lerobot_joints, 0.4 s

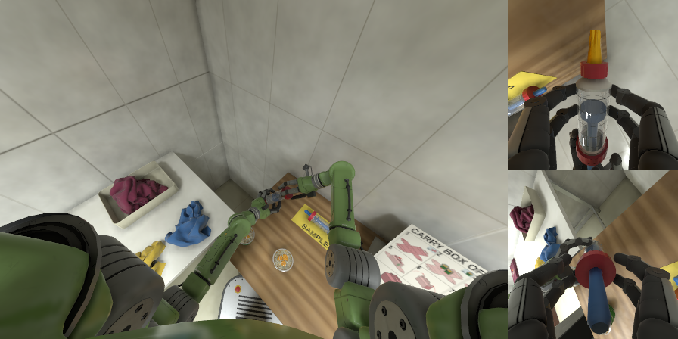R joints 8 -18 77 35 78 -117 109, 507 -95 200, 4 63 -77, 28 -75 -60, 61, tips 19 -39 146, 18 38 146, -18 37 146, -18 -37 146. L joints -23 -25 26 81 41 -23 -155, 511 -38 127, 75 -53 -41, 66 56 49, 40, tips 18 28 146, 18 -28 146, -18 -28 146, -18 28 146. Torso joints 843. Base. Camera 107 8 881, 60 7 -80, 12 -99 0
{"right_j1.pos": 7.6, "right_j2.pos": -18.0, "right_j3.pos": 76.9, "right_j4.pos": 34.8, "right_j5.pos": 78.4, "right_j6.pos": -116.8, "right_j7.pos": 109.3, "right_grip.pos": 48, "right_thumb_x.pos": 19.0, "right_thumb_y.pos": -38.8, "right_thumb_z.pos": 146.3, "right_index_x.pos": 18.4, "right_index_y.pos": 38.1, "right_index_z.pos": 146.2, "right_middle_x.pos": -18.4, "right_middle_y.pos": 37.1, "right_middle_z.pos": 146.3, "right_ring_x.pos": -18.4, "right_ring_y.pos": -37.1, "right_ring_z.pos": 146.3, "left_j1.pos": -23.1, "left_j2.pos": -25.4, "left_j3.pos": 26.1, "left_j4.pos": 81.2, "left_j5.pos": 40.6, "left_j6.pos": -22.5, "left_j7.pos": -155.0, "left_grip.pos": 32, "left_thumb_x.pos": 18.5, "left_thumb_y.pos": 28.0, "left_thumb_z.pos": 145.6, "left_index_x.pos": 18.4, "left_index_y.pos": -27.9, "left_index_z.pos": 145.7, "left_middle_x.pos": -18.4, "left_middle_y.pos": -28.0, "left_middle_z.pos": 146.1, "left_ring_x.pos": -18.4, "left_ring_y.pos": 28.1, "left_ring_z.pos": 145.8, "t1.pos": 842.5, "forward.pos": 0.0, "left.pos": 0.0, "turn_left.pos": 0.0}

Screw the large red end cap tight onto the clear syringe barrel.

{"right_j1.pos": 7.7, "right_j2.pos": -15.5, "right_j3.pos": 67.8, "right_j4.pos": 45.7, "right_j5.pos": 81.7, "right_j6.pos": -121.9, "right_j7.pos": 58.1, "right_grip.pos": 48, "right_thumb_x.pos": 19.0, "right_thumb_y.pos": -38.4, "right_thumb_z.pos": 146.7, "right_index_x.pos": 18.4, "right_index_y.pos": 38.0, "right_index_z.pos": 146.2, "right_middle_x.pos": -18.4, "right_middle_y.pos": 38.2, "right_middle_z.pos": 146.2, "right_ring_x.pos": -18.4, "right_ring_y.pos": -38.0, "right_ring_z.pos": 146.2, "left_j1.pos": -23.1, "left_j2.pos": -25.9, "left_j3.pos": 26.7, "left_j4.pos": 81.6, "left_j5.pos": 40.0, "left_j6.pos": -23.0, "left_j7.pos": -154.1, "left_grip.pos": 20, "left_thumb_x.pos": 18.0, "left_thumb_y.pos": 7.4, "left_thumb_z.pos": 138.5, "left_index_x.pos": 20.4, "left_index_y.pos": 1.1, "left_index_z.pos": 134.7, "left_middle_x.pos": -16.4, "left_middle_y.pos": -0.4, "left_middle_z.pos": 136.7, "left_ring_x.pos": -16.9, "left_ring_y.pos": -1.5, "left_ring_z.pos": 134.8, "t1.pos": 839.2, "forward.pos": -0.1, "left.pos": 0.2, "turn_left.pos": 0.0}
